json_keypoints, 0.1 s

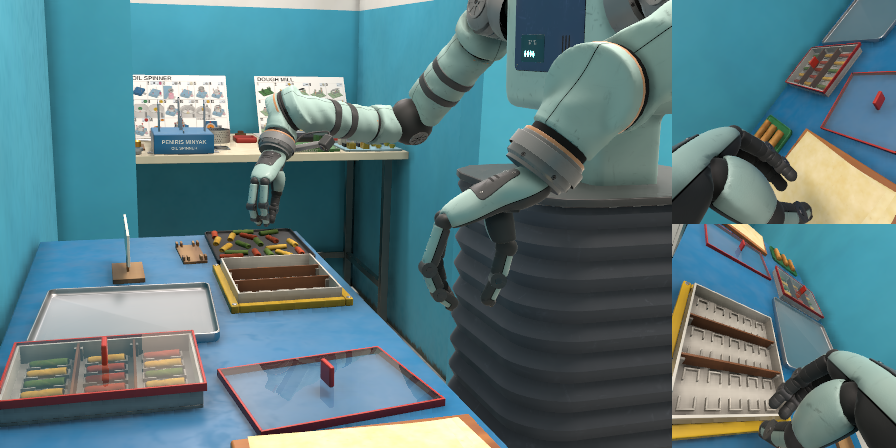R 437 -252 887, 0 3 -100, 65 76 3, 12, tips 13 27 104, 18 52 105, 4 52 105. L 387 429 964, 0 0 -100, -98 17 0, 22, tips 13 -22 105, 17 -56 105, 3 -57 105. Base. Camera 673 1021 1166, -26 -94 -22, -96 26 2
{"right": {"points": [436.7, -255.8, 1007.3, 426.7, -263.8, 886.9, 447.5, -239.6, 887.8], "thumb": [12.9, 27.1, 104.3], "index": [17.9, 51.6, 105.3], "middle": [3.5, 51.8, 105.5]}, "left": {"points": [386.9, 429.8, 1083.6, 366.3, 432.9, 963.6, 407.2, 425.7, 963.6], "thumb": [12.8, -22.2, 104.6], "index": [17.5, -56.1, 105.5], "middle": [3.5, -56.7, 105.4]}, "base": [0.0, 0.0, 0.000]}

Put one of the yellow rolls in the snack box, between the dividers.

{"right": {"points": [435.5, -301.5, 1007.0, 421.4, -307.7, 886.9, 450.2, -291.9, 887.2], "thumb": [13.0, 26.9, 104.3], "middle": [3.5, 51.9, 105.5]}, "left": {"points": [387.3, 429.8, 1083.6, 366.4, 433.1, 963.6, 407.9, 425.7, 963.6], "thumb": [12.8, -21.7, 104.9], "index": [17.5, -56.2, 105.5], "middle": [3.5, -57.1, 105.3]}, "base": [0.0, -0.1, 0.000]}
